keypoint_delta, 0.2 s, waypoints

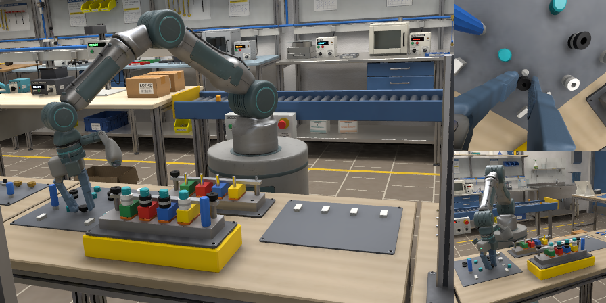R -403 474 1354, 16 99 3, 97 -16 17, 23. Base. Camera 496, -2 25 97, 100 6 0

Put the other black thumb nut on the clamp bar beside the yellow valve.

R506464499511498502491501500 B500500500
